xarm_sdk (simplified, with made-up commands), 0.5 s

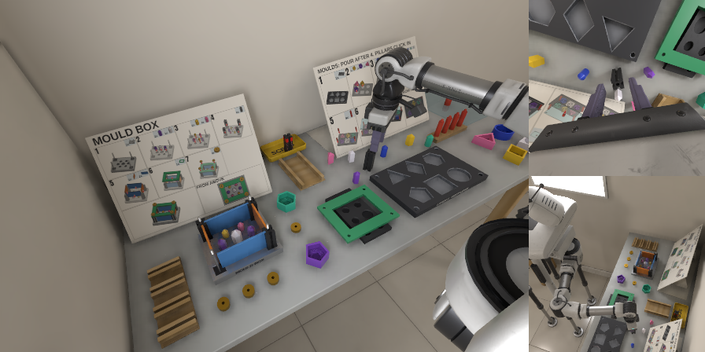R 694 -268 106, 0 0 -100, -50 87 0, 42. Base. Camera 237 259 597, 70 -25 -67, -43 -89 -11
arm.set_servo_cartesian([694.3, -268.1, 106.3, -179.9, 0.0, -150.2])
arm.set_gripper_position(323)
base.move(0.0, 0.0, 0.0)

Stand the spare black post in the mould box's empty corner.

arm.set_servo_cartesian([694.1, -268.0, 98.7, -180.0, 0.0, -151.1])
base.move(-0.1, 0.0, 0.0)
